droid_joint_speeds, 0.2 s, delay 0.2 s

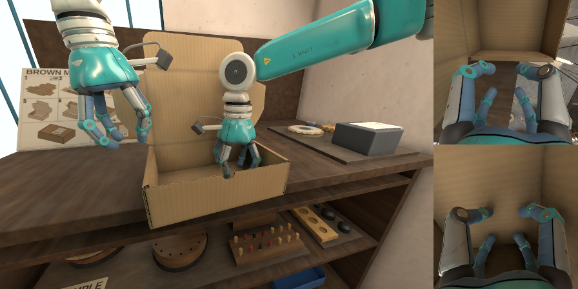R joints 93 32 -92 81 -84 71 -75, 505 -78 13, 1 0 -100, 78 -63 0, 48, tips 0 -33 121, 34 0 122, 0 28 121, -33 0 121. L joints 88 52 -70 111 -86 82 -42, 435 123 125, 5 -14 -99, -49 -87 9, 46, tips 0 29 123, 30 0 123, 0 -30 123, -29 0 123. Torso joints 333. Base. Head -5 21. Camera 169 -7 203, 93 -8 -35, -8 -100 0

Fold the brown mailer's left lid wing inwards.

[0.00, 0.00, 0.00, 0.00, 0.00, 0.00, 0.00, 0.49, 0.000, 0.000, 0.000, 0.000, 0.000, 0.000, 0.000, 0.000, 0.000, 0.000, 0.000, 0.000, 0.00, 0.00, 0.00, 0.00, 0.00, 0.00, 0.00, 0.64, 0.000, 0.000, 0.000, 0.000, 0.000, 0.000, 0.000, 0.000, 0.000, 0.000, 0.000, 0.000, 0.000, 0.000, 0.000, 0.00, 0.00, 0.00]
